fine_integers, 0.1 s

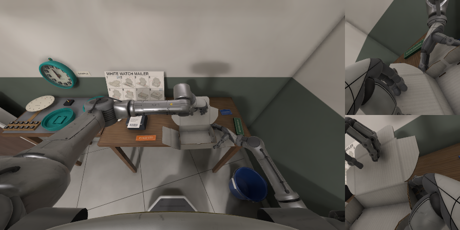R 515 -246 836, -3 88 -47, 100 3 -1, 104, tips 7 -21 127, 25 128 125, 7 126 127, -11 122 126. L 608 -153 950, 24 1 -97, -21 98 -4, 45, tips 14 -20 134, 25 -81 135, 6 -81 135, -12 -84 131. Base. Head 0 49. Camera 133 -2 1479, 66 0 -75, 0 -100 0
51505,-24612,83558,-15369,-15772,-9132,10370,749,-2129,12698,2528,12780,12515,672,12639,12667,-1117,12178,12582,60841,-15269,95007,-3095,28841,-247,4451,1359,-2036,13434,2450,-8071,13522,635,-8144,13540,-1170,-8355,13148,0,0,0,4,8497

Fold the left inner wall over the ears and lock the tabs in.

51462,-24603,83493,-15323,-15812,-9158,10370,252,-903,13010,2506,12017,12859,585,12240,12781,-1089,11901,12679,59639,-15276,95404,-3142,28840,-224,4437,1311,-2055,13430,2455,-8080,13521,636,-8137,13544,-1201,-8209,13150,6,3,4,2,8497
